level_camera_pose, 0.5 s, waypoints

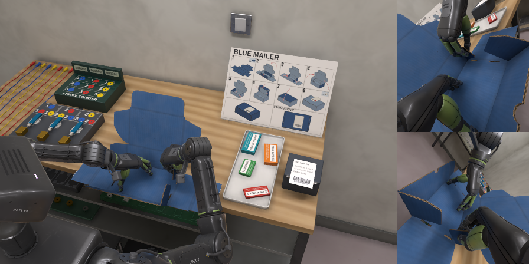R -109 960 867, 8 96 27, -92 -3 39, 0, tips 13 39 124, 21 53 124, 4 54 124, -12 53 122, -28 52 110. L -253 1003 863, 2 100 3, -79 4 -61, 96, tips 15 14 122, 21 -106 124, 4 -107 125, -13 -107 122, -28 -104 102. Base. Camera 1868, -2 67 74, 100 3 0
R473740467508596527408497539000t500500500i500500500m500500500r500500500l500500500 L437751466502600503421504439096t500500500i500500500m500500500r500500500l500500500 B500500500

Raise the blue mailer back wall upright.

R470746463511594533413493549000t505511497i500496498m500498499r500496498l501499500 L435755465499600500422499438089t505495501m499521503
